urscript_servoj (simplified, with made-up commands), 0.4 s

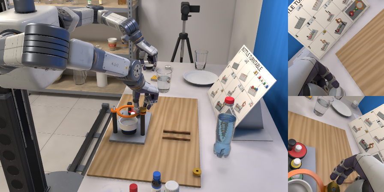R joints 114 38 -128 113 94 -26 13, 493 -70 145, -4 1 -100, 52 85 -1, 35, tips 15 22 124, 24 72 125, 6 72 125, -10 40 66, -22 39 59. L joints 58 81 -63 129 57 -61 46, 469 309 152, 0 0 -100, -99 14 0, 14, tips 15 -26 124, 15 -68 126, 6 -43 74, -9 -40 66, -21 -39 59. Torso joints 646. Camera 632 -1004 689, -13 88 -46, 99 14 0
right: servoj([1.9857, 0.6671, -2.2426, 1.9745, 1.6383, -0.4488, 0.2199])
right: rq_move(163)
right: set_thumb([0.015, 0.022, 0.124])
right: set_index([0.024, 0.072, 0.125])
right: set_middle([0.006, 0.072, 0.125])
right: set_ring([-0.010, 0.040, 0.066])
right: set_little([-0.022, 0.039, 0.059])
left: servoj([1.0049, 1.4134, -1.1049, 2.2503, 0.9989, -1.0612, 0.7988])
left: rq_move(217)
left: set_thumb([0.015, -0.026, 0.124])
left: set_index([0.015, -0.068, 0.126])
left: set_middle([0.006, -0.043, 0.074])
left: set_ring([-0.009, -0.040, 0.066])
left: set_little([-0.021, -0.039, 0.059])
set_torso([0.646])

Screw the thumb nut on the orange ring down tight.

right: servoj([1.7131, 0.7210, -1.9000, 1.7971, 2.0344, -0.7789, -0.6240])
right: rq_move(164)
right: set_little([-0.021, 0.039, 0.059])
left: servoj([1.0066, 1.4143, -1.1037, 2.2500, 1.0024, -1.0620, 0.7968])
left: set_thumb([0.015, -0.027, 0.124])
left: set_index([0.015, -0.067, 0.125])
left: set_middle([0.006, -0.043, 0.073])
left: set_ring([-0.010, -0.040, 0.066])
set_torso([0.645])
